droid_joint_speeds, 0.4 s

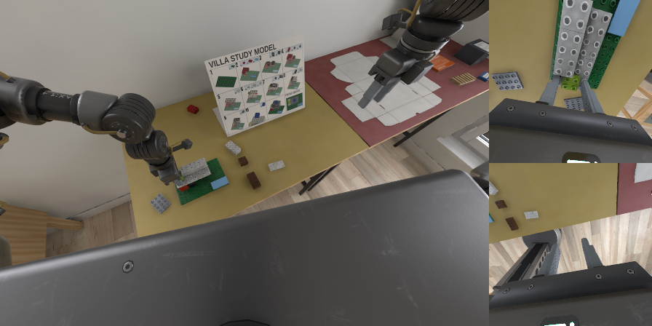R joints 147 59 -130 128 -82 28 -43, 382 -407 315, 0 1 -100, 24 -97 -1, 42. L joints 92 23 -114 126 -70 -12 114, 391 171 68, 1 0 -100, -97 -24 -1, 42. Torso joints 749. Camera 112 -13 625, 45 -10 -89, -21 -98 0

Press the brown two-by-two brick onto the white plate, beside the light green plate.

[0.00, 0.00, 0.00, 0.01, 0.00, 0.00, 0.00, 0.62, 0.08, 0.01, 0.04, 0.05, -0.03, 0.10, 0.05, 0.62, 0.001]
